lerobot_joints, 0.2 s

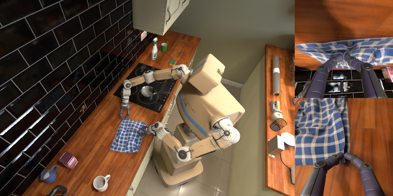R joints 56 38 -54 48 -63 8 126, 524 -286 935, 30 57 -76, 79 -60 -14, 0, tips 0 -8 147, 0 8 147. L joints 48 -2 -80 78 -24 -54 -14, 437 -110 938, 54 -41 -73, 60 80 0, 0, tips 0 8 148, 0 -8 149. Torso joints 630. Camera 625 515 2165, -24 -60 -77, -94 34 3
{"right_j1.pos": 55.7, "right_j2.pos": 37.5, "right_j3.pos": -53.9, "right_j4.pos": 48.0, "right_j5.pos": -63.0, "right_j6.pos": 8.4, "right_j7.pos": 126.1, "right_grip.pos": 0, "right_thumb_x.pos": 0.0, "right_thumb_y.pos": -8.1, "right_thumb_z.pos": 147.4, "right_index_x.pos": 0.0, "right_index_y.pos": 7.8, "right_index_z.pos": 147.5, "left_j1.pos": 47.6, "left_j2.pos": -1.8, "left_j3.pos": -79.8, "left_j4.pos": 77.6, "left_j5.pos": -23.6, "left_j6.pos": -54.3, "left_j7.pos": -14.4, "left_grip.pos": 0, "left_thumb_x.pos": 0.0, "left_thumb_y.pos": 8.2, "left_thumb_z.pos": 148.0, "left_index_x.pos": 0.0, "left_index_y.pos": -8.4, "left_index_z.pos": 149.0, "t1.pos": 630.0}

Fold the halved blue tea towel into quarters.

{"right_j1.pos": 55.7, "right_j2.pos": 37.5, "right_j3.pos": -53.8, "right_j4.pos": 48.1, "right_j5.pos": -62.9, "right_j6.pos": 8.4, "right_j7.pos": 126.1, "right_grip.pos": 0, "right_thumb_x.pos": 0.0, "right_thumb_y.pos": 21.4, "right_thumb_z.pos": 129.7, "right_index_x.pos": 0.0, "right_index_y.pos": -30.5, "right_index_z.pos": 121.3, "left_j1.pos": 47.6, "left_j2.pos": -1.7, "left_j3.pos": -79.7, "left_j4.pos": 77.8, "left_j5.pos": -23.7, "left_j6.pos": -54.3, "left_j7.pos": -14.4, "left_grip.pos": 0, "left_thumb_x.pos": 0.0, "left_thumb_y.pos": -21.6, "left_thumb_z.pos": 129.7, "left_index_x.pos": 0.0, "left_index_y.pos": 33.3, "left_index_z.pos": 119.7, "t1.pos": 630.0}
